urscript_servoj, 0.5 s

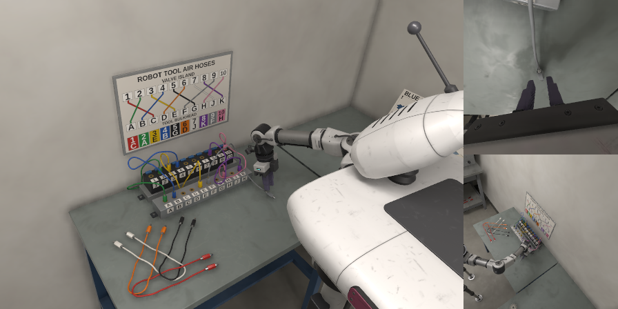R joints 53 104 -110 86 -74 86 -2, 749 -160 56, -22 -13 -97, 50 -87 0, 24. Torso joints 619. Base. Camera -142 542 1025, 69 -41 -60, -47 -88 6
servoj([0.9288, 1.8197, -1.9212, 1.5056, -1.2992, 1.5055, -0.0357])
rq_move(199)
set_torso([0.619])
set_base([0.000, 0.000, 0.0000])

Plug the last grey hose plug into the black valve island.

servoj([0.8816, 1.7660, -1.9819, 1.4542, -1.3243, 1.5121, -0.0123])
set_base([0.000, 0.000, -0.0002])
